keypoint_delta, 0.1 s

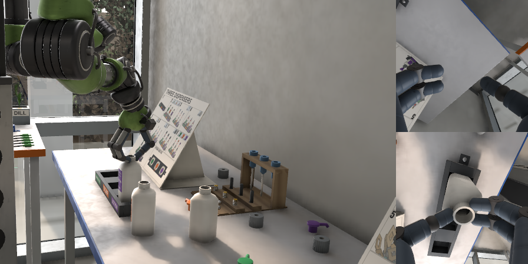R -162 331 1172, -7 100 -5, -71 -9 -70, 18, tips 0 -17 128, 12 18 130, -12 18 130. L -387 221 1630, 0 100 0, -87 0 50, 45, tips 0 32 130, 12 -31 131, -12 -31 131. Base. Camera 464, 1 20 98, 100 -5 0

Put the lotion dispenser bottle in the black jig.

R501510501488499488510502510t500509496i500489495m500488493 L500500500504500498496500502t500500500i500500499m500500499 B500500500
